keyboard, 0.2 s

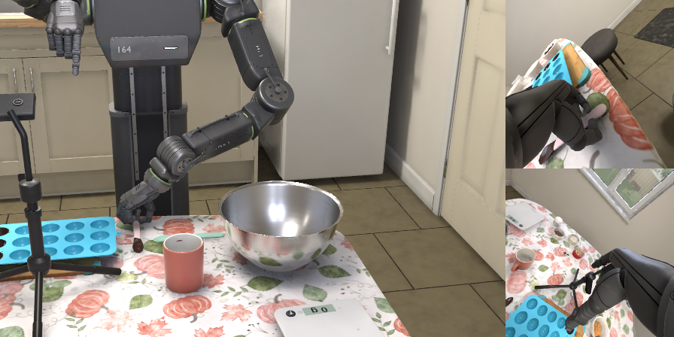R -332 348 1310, 0 100 0, 19 0 -98, 61, tips 13 -11 103, 13 89 104, 5 37 63, -8 34 56, -18 32 50. L -263 770 1452, -2 100 0, 98 2 20, 5, tips 15 -26 90, 15 -49 91, 5 -37 60, -8 -34 54, -18 -33 48. Camera 772, 1 39 92, 100 -1 0

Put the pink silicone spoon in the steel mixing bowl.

R> x1 L> r28 x5 middle 0 0 -3 little 1 0 -1
